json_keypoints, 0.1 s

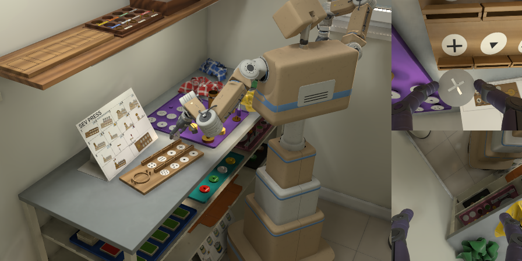R 360 -389 277, 0 0 -100, 0 100 0, 126, tips 0 -74 146, 0 74 147. L 243 535 82, 45 22 -87, -44 90 0, 51, tips 0 34 146, 0 -34 147. Base. Camera -1530 1181 1285, 78 -33 -53, -39 -92 0
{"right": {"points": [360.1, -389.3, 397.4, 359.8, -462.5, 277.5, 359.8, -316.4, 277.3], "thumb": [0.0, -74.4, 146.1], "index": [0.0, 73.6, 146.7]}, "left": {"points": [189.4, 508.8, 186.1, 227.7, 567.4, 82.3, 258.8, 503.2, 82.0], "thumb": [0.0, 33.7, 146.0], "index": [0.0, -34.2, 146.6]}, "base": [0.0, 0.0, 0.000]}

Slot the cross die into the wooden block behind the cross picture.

{"right": {"points": [359.8, -389.3, 397.5, 359.7, -462.4, 277.5, 359.7, -316.3, 277.5]}, "left": {"points": [187.1, 506.5, 185.6, 228.7, 558.4, 81.7, 253.3, 507.6, 81.6], "thumb": [0.0, 24.2, 144.7], "index": [0.0, -20.2, 144.2]}, "base": [0.1, 0.0, 0.000]}
